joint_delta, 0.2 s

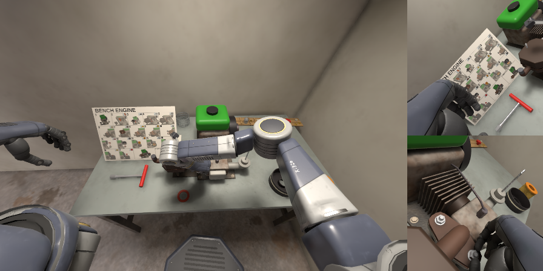R joints -14 82 -104 74 69 -104 158, 425 53 107, 5 8 -100, 39 -92 -6, 4, tips 15 33 106, 18 60 107, 7 44 67, -9 40 59, -22 40 54. L joints 97 69 -33 110 91 -113 -7, 297 437 361, 0 -1 -100, -99 17 0, 35, tips 15 -22 124, 21 -72 126, 4 -72 125, -13 -73 121, -28 -74 110. Torso joints 554. Base. Head 5 47. Camera 112 9 675, 68 5 -73, 8 -100 0

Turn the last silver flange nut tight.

R534538439613425578358501t501499500i500500500m500500500r500500500l500500500 L498506503498504498504500t500500501i500500500m500500500r500500500l499501500 T497 B500500500
